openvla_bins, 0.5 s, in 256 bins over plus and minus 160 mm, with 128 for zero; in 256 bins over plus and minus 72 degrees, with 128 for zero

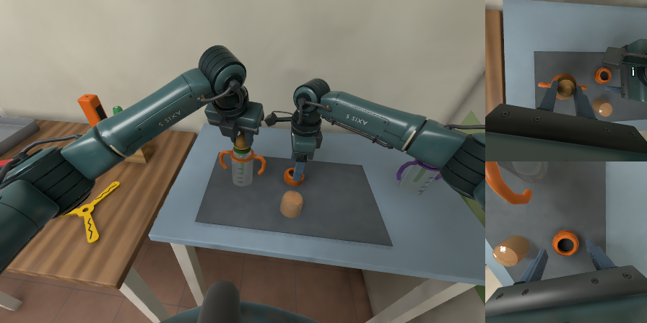R 149 13 618, 0 75 66, 11 -66 74, 74. L -2 -56 542, 15 43 89, 93 24 -27, 31. Base. Camera 472, 0 -74 -67

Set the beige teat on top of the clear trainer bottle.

128 144 141 128 128 128 171 128 133 134 128 128 128 61 128 128 128
